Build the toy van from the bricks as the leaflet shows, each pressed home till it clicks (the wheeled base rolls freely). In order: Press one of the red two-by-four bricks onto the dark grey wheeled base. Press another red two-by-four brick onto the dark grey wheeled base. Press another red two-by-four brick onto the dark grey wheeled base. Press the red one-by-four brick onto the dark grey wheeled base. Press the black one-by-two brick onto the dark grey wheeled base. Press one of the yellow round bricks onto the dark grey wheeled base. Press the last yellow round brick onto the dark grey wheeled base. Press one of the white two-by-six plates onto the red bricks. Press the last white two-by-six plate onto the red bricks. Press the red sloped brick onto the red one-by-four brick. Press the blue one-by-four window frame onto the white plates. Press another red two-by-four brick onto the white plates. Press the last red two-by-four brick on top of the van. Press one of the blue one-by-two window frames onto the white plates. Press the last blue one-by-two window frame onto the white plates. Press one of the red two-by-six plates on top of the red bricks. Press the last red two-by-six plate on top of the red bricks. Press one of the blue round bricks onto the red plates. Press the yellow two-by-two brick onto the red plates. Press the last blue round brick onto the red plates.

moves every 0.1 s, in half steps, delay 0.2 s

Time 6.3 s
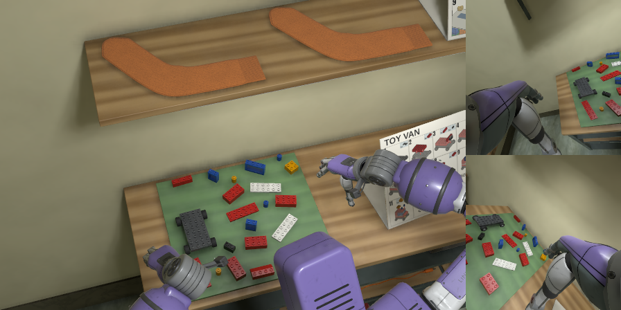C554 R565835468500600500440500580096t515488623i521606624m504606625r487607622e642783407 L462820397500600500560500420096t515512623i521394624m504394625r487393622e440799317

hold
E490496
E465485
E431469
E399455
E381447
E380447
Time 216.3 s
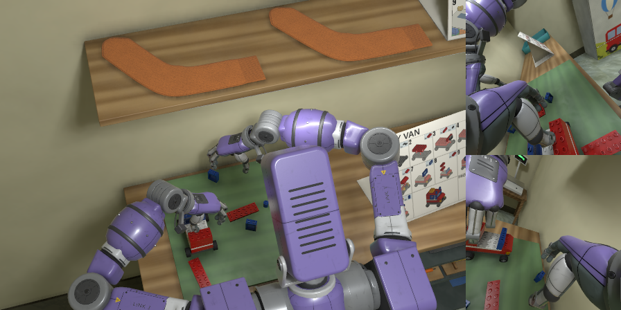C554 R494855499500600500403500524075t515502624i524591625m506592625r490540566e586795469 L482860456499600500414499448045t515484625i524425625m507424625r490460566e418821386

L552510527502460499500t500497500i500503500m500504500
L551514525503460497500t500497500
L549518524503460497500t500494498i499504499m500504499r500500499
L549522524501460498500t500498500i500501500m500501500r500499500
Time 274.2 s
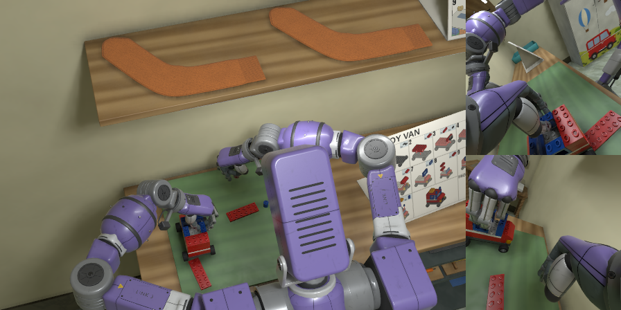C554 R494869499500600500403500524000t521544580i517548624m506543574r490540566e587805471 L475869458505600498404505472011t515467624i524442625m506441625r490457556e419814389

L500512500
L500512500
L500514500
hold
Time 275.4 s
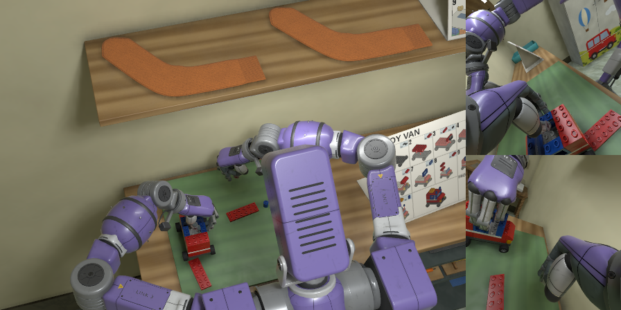C554 R494869499500600500403500524000t521544580i517548624m506543574r490540566e587806471 L476870458505600499404505472010t515467624i523442625m506441625r490457556e419814389

Lt500501500i500499500m500499500
Lt500501500i500499500
Lt500502500i500498500m500498500
Lt500502500i500498500m500498500
Lt500506500i500494500m500493500r500501501
Li500493500r500502505
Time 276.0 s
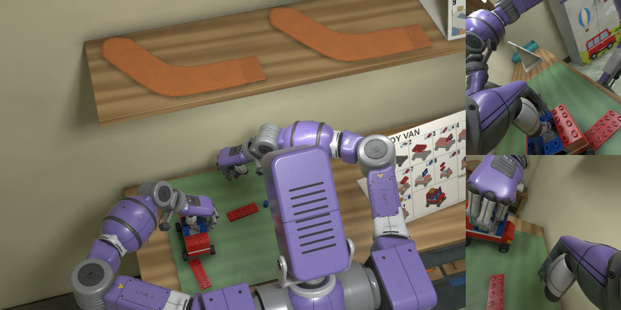C554 R494869499500600500403500524000t521544580i517548624m506543574r490540566e587805471 L476870458505600498404505472015t514469624i523439625m507439625r490457556e419814389

L500498500r500503507
Lm500498500r500502506
L500494500t501500500r500501505
L500476500
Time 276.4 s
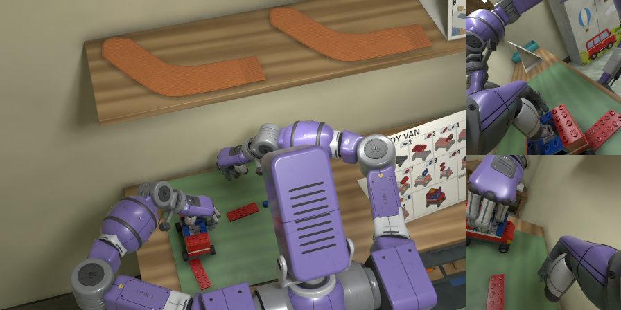C554 R494869499500600500403500524000t521544580i517548624m506543574r490540566e587805471 L476870458505600498404505472027t514475624i523432625m507432625r490460563e419814389

L500458500
L500464500r500500501
hold
hold
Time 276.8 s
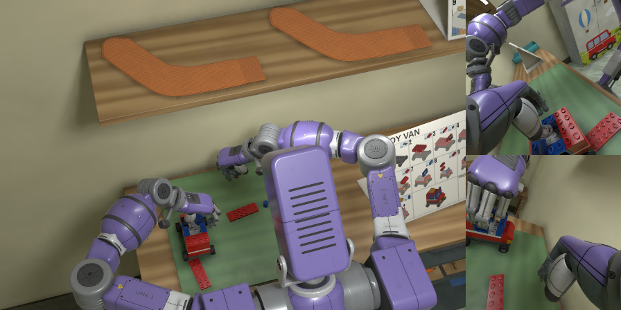C554 R494869499500600500403500524000t521544580i517548624m506543574r490540566e587805471 L476864458505600499404505472028t515475624i524432625m507432625r490460565e418813389

hold
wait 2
Lt500504501i500494502m499504498
Lt500515502i498482503m498516486
Lt500528501i495472501m499523469
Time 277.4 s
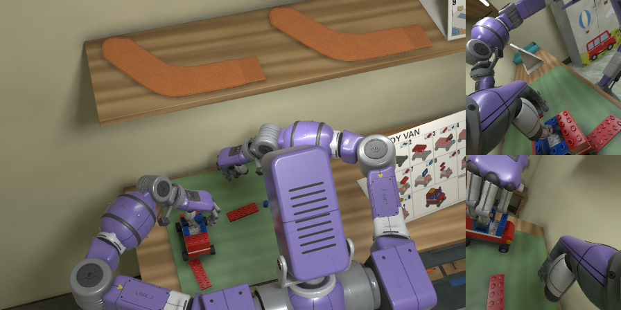C554 R494869499500600500403500524000t521544580i517548624m506543574r490540566e587805471 L476864458505600498404505472029t515475624i524431626m506433625r490460566e418813389

Lt500531498i495471497m501518459
Lt500523496i494481495m501508466
Lt500512497m501502484
Lm500501494
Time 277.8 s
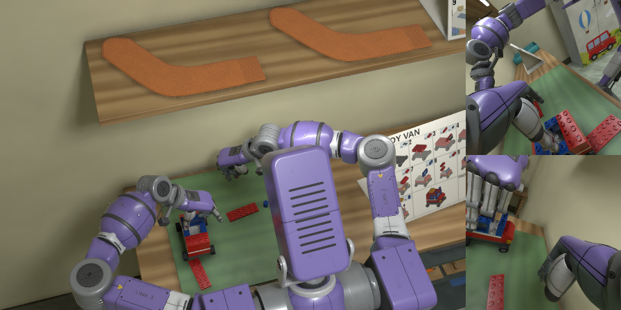C554 R494869499500600500403500524000t521544580i517548624m506543574r490540566e587805471 L476864458505600498404505472065t515507624i518398625m506456582r490460566e418813389

Lm500500497
hold
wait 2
L500478494500498500500t500491501i499503500
L499460481502494501500t500486501i499508500
